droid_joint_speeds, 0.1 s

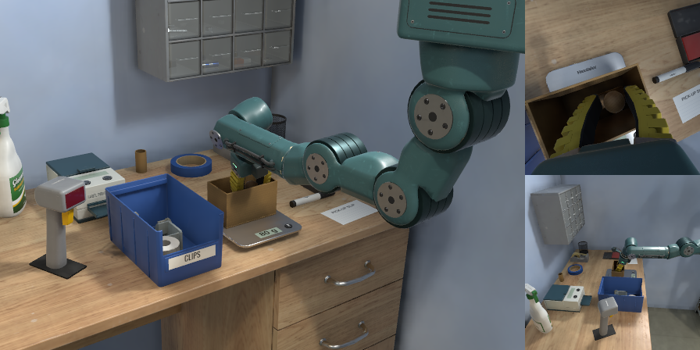R joints 22 21 54 16 -18 -72 10, 491 -337 72, 19 -39 -90, -52 -82 24, 41. Torso joints 246. Base. Camera -156 915 714, 41 -82 -39, -89 -45 3

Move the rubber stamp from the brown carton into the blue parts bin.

[0.00, -0.01, 0.00, 0.00, 0.00, 0.01, 0.00, 0.76, 0.000, 0.000, 0.000, 0.00]
